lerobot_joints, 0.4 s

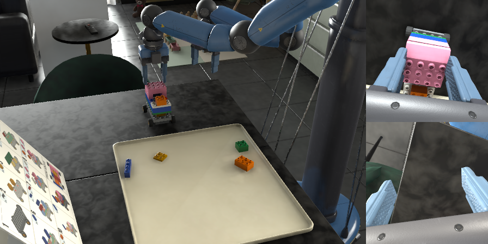R joints 29 -19 130 0 -110 -59, 280 -327 840, 1 -1 -100, -50 87 -1, 94. L joints -43 41 58 0 -98 134, 509 -183 879, 2 -1 -100, -100 -1 -2, 56. Torso joints 674. Base. Camera 747 1131 1542, -21 -82 -53, -97 26 -1
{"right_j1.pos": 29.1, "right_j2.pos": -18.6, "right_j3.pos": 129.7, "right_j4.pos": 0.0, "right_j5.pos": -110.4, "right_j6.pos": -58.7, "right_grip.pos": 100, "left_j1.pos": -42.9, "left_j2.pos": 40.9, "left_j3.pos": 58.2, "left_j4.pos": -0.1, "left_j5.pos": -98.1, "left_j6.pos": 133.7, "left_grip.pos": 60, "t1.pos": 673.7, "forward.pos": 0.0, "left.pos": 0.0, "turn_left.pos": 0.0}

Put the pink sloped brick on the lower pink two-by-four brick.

{"right_j1.pos": 29.0, "right_j2.pos": -18.6, "right_j3.pos": 130.1, "right_j4.pos": 0.0, "right_j5.pos": -110.7, "right_j6.pos": -58.7, "right_grip.pos": 100, "left_j1.pos": -42.9, "left_j2.pos": 41.1, "left_j3.pos": 58.1, "left_j4.pos": 0.2, "left_j5.pos": -98.9, "left_j6.pos": 133.3, "left_grip.pos": 49, "t1.pos": 672.5, "forward.pos": 0.1, "left.pos": 0.0, "turn_left.pos": 0.0}
